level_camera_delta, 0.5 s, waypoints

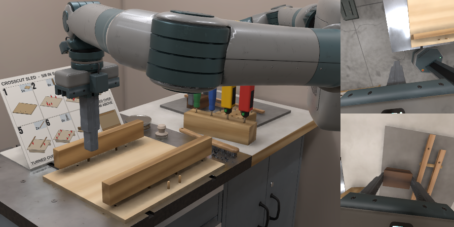R 128 566 1847, 0 100 0, 69 0 72, 89. L -164 366 869, 0 100 0, 66 0 75, 0. Base. Camera 624, 0 32 95, 100 -1 0

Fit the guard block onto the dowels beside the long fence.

R498418477500500500490 L500500499500500500500 B500500500
